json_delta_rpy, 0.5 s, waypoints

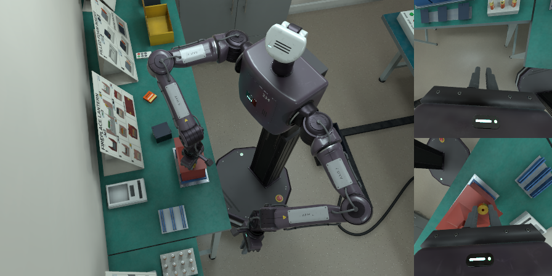R 405 -53 172, 0 0 -100, 93 36 0, 24. L 451 360 156, 37 13 -92, -42 -86 -29, 13. Base. Camera 780 498 1748, -28 -35 -89, -80 60 2

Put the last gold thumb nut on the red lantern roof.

{"right": {"position": {"x": 0.9, "y": -0.2, "z": -3.1}, "grip": 0.01}, "left": {"position": {"x": -0.2, "y": -0.1, "z": 0.2}}, "base": {"forward": -0.1, "left": -0.1, "turn_left": 0.0}}
